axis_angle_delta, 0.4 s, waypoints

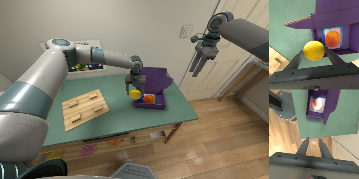R 673 -275 301, -1 0 -100, 100 7 -1, 44. L 614 80 108, -1 1 -100, 6 -100 -1, 95. Base. Head 9 46. Camera 137 11 656, 69 10 -72, 15 -99 0

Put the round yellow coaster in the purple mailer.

right position: 0.0 -0.1 0.0; rotation: 1.00 0.04 -0.01 0.1
left position: 2.9 -11.6 -0.7; rotation: -0.57 -0.82 -0.10 0.5; gripper: 8.7
head: -0.1 0.0
